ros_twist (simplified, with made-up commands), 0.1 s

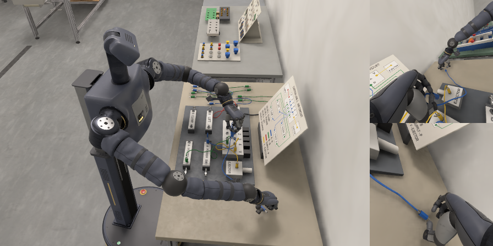R 716 -110 19, 16 -9 -98, 65 76 4, 13, tips 18 27 107, 18 67 108, 6 43 74, -10 41 66, -21 39 60. L 509 170 189, 8 -38 -92, -81 51 -28, 0, tips 18 -36 106, 19 -55 108, 7 -45 63, -11 -43 56, -22 -42 51. Base. Camera 649 -961 1250, -24 71 -66, 96 29 -4

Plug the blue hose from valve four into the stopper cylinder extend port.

right_twist: {linear: {x: -0.004, y: 0.008, z: -0.060}, angular: {x: -0.02, y: 0.05, z: 0.01}}
right_gripper: {position: 0.013}
right_thumb: {thumb_x: 0.000, thumb_y: 0.000, thumb_z: 0.000}
right_index: {index_x: 0.000, index_y: 0.000, index_z: 0.000}
right_middle: {middle_x: 0.000, middle_y: 0.000, middle_z: 0.000}
right_ring: {ring_x: 0.000, ring_y: 0.000, ring_z: 0.000}
right_little: {little_x: 0.000, little_y: 0.000, little_z: 0.000}
left_twist: {linear: {x: 0.000, y: 0.000, z: 0.000}, angular: {x: 0.00, y: 0.00, z: 0.00}}
left_gripper: {position: 0.000}
left_thumb: {thumb_x: 0.000, thumb_y: 0.000, thumb_z: 0.000}
left_index: {index_x: 0.000, index_y: 0.000, index_z: 0.000}
left_middle: {middle_x: 0.000, middle_y: 0.000, middle_z: 0.000}
left_ring: {ring_x: 0.000, ring_y: 0.000, ring_z: 0.000}
left_little: {little_x: 0.000, little_y: 0.000, little_z: 0.000}
cmd_vel: {linear: {x: 0.000, y: 0.000}, angular: {z: 0.00}}
